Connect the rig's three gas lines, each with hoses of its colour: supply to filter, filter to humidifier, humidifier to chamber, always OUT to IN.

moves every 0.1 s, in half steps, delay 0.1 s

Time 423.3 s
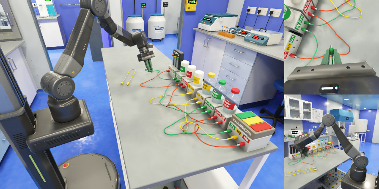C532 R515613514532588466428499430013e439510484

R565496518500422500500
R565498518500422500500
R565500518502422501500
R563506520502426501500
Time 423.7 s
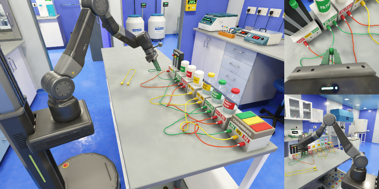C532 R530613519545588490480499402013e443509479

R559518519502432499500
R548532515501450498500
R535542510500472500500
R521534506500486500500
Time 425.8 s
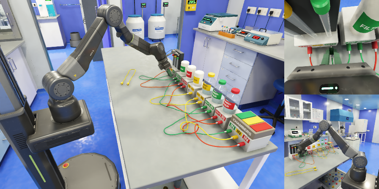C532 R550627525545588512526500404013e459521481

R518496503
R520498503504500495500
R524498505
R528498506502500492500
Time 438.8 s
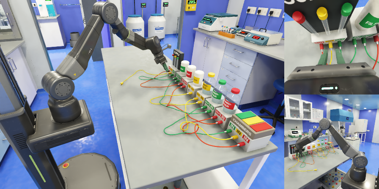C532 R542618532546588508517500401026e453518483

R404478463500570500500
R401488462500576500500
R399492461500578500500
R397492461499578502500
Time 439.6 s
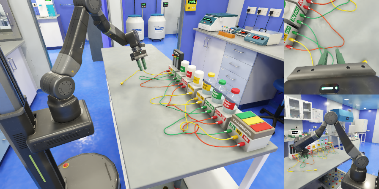C532 R499612517528589463420501441026e432506484

R393492468499576502500
R397494469499574502500
R404494473499568502500
R421494478499556502500
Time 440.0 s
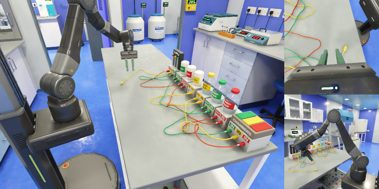C532 R476611510504588454400501492026e426503482

R438494483499544502500
R460498489499530502500
R477498494502516501500
R488498497502508501500
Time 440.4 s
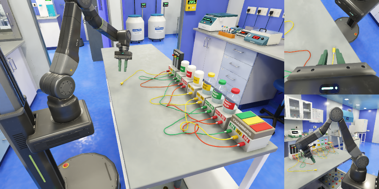C532 R465610507491588454402501521026e424501479

R493498496
R497500497499502502500
hold
hold
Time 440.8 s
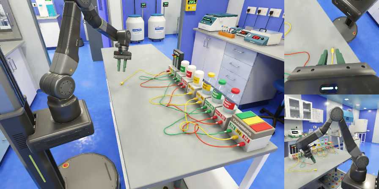C532 R463610507489588455403500524026e423500479

hold
R499516496
R499536496501498498500
R497556495
R495566495500496500500
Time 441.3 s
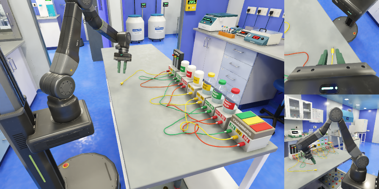C532 R464614507489588454403500523026e424501480

R497564495
R497554495
R497540495
R499528498
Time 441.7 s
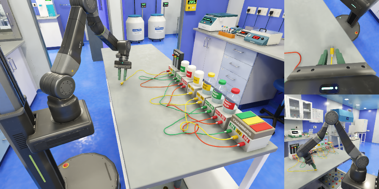C532 R463628506490588454402500522026e427507487

R499516498
R499508498
hold
R501500498
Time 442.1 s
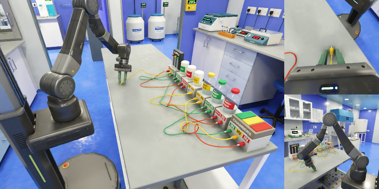C532 R463632506490588454402500522026e428509490

R501498498500498500473
hold
hold
hold
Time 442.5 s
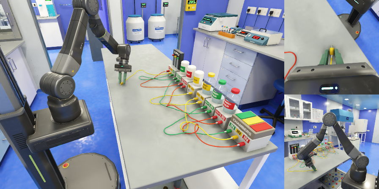C532 R463632506490588454402500521014e428509490

hold
hold
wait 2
R499476498
R501450496
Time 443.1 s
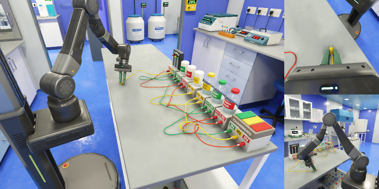C532 R463632506490588454402500521013e428509490

R506426493502496501500
R520416487500486500500
R556428472500466500500
R591450457500444500500
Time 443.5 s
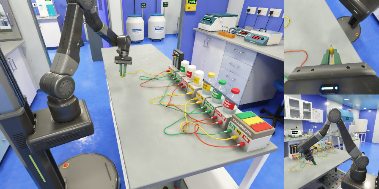C532 R467616504494589454401500513013e425502482

R610474448500432500500
R615490447501428498500
R616498447499426498500
R616498447501426498500
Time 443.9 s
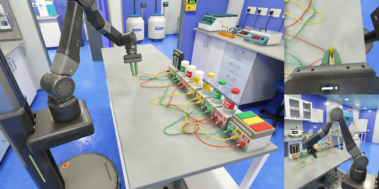C532 R491611494517589457407500463012e428499474

R616498449501426498500
R615498451501426498500
R613498453501426498500
R611498452501426498500
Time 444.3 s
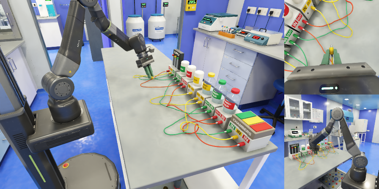C532 R516611483537589472440500420012e435498465

R609498454500428500500
R604500456500432500500
R596504462501438498500
R586508466501444498500
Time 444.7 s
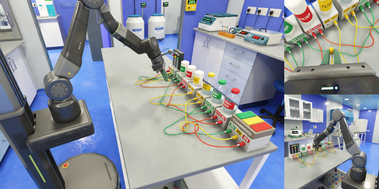C532 R540611473546589495489500401012e445499456

R576516472501450498500
R566532479501460498500
R549542487500472500500
R531540494500486500500
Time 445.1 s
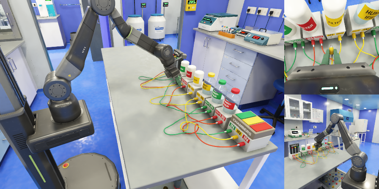C532 R556616468545588511522500402012e457505452

R515528500500494500500
R504518501
R502508501
R500504500
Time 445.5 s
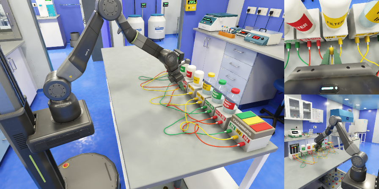C532 R559622468545589513527501404012e463510452

hold
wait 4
R496498501
hold
R498498501
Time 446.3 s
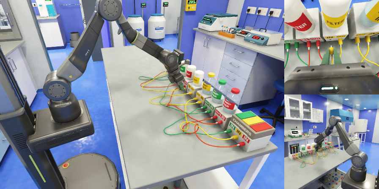C532 R559623468545589513527501404012e463510452

hold
hold
R508500502
R517504505501500498500
R519508505
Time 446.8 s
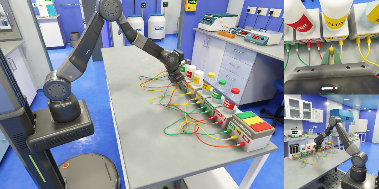C532 R561623468545589513527501404012e464511452

R515510504
R512512503
R508510502
R506506502
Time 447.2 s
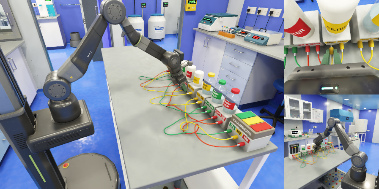C532 R564626469545588513527501404012e467514453

R506504502
R508502502
R510498503499500498500
R512496503
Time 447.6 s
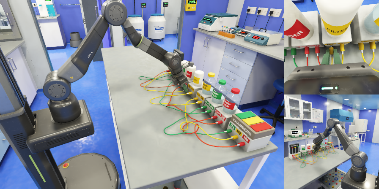C532 R565627470545588513526500404012e469515454

R517496507502500494500
R521496508
R525496507
R527496508502500492500
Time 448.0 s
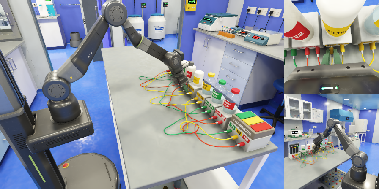C532 R566627470545589512526500404012e469516454

R531496509503500490500
R535496510
R539496511503500488500
hold
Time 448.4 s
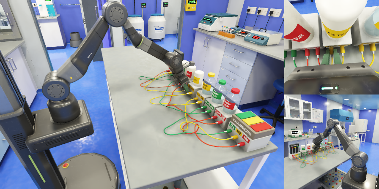C532 R567627470545588512526500403013e470517454

R531496509
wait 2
R513498504502500494500
R498500499501500498500
R494500498500500500500
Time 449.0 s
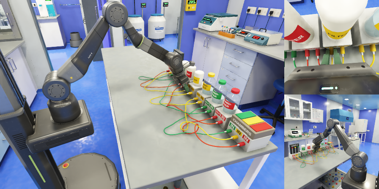C532 R567627470545588513526500404012e470517454

hold
hold
R496500499500500500514
hold
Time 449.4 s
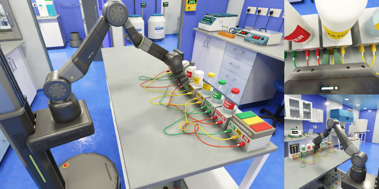C532 R567627470546588513526500404012e470516454

hold
hold
R496494501
R490478499
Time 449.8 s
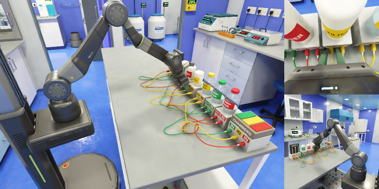C532 R567627470545588513526500404026e469516454

R481458495
R467438491
R454430487500500500539
R436426484
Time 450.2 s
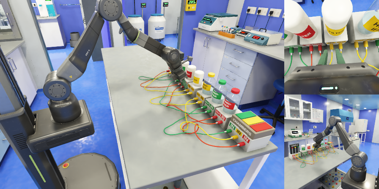C532 R562617469546588513526500404026e464510452

R422426480
R419432477
R423442478
R436454482
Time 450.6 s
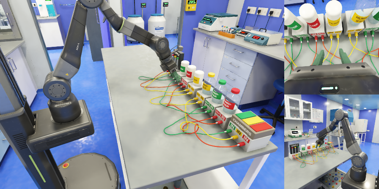C532 R546602464546588513526500404061e447498446

R452464487
R467476491
R481484495
R490492497
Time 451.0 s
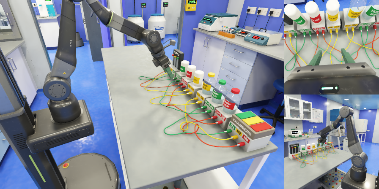C532 R536595462546588513526500404065e435491442

R494496498
hold
hold
hold
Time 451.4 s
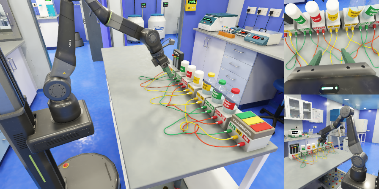C532 R535594462545588513526500404065e433491442

hold
hold
hold
hold
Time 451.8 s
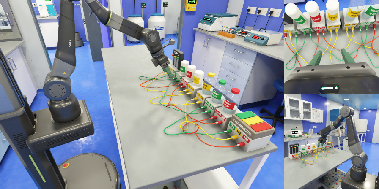C532 R536594462545588513526500404065e433491442

hold
hold
hold
hold
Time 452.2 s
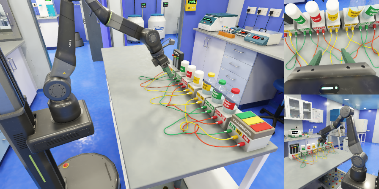C532 R536594462545588513526500404065e433491442

done
